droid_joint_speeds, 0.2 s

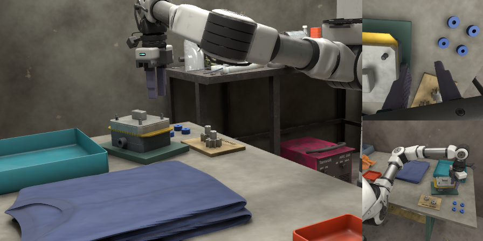R joints -33 104 77 102 74 99 -39, 691 -170 133, 0 -1 -100, -55 -84 0, 36. Torso joints 583. Base. Camera 696 1056 328, -5 -97 -22, -100 6 -6

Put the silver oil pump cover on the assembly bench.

[-0.38, -0.09, -0.05, -0.17, 0.07, 0.08, 1.17, 0.68, -0.006, 0.000, 0.000, 0.00]
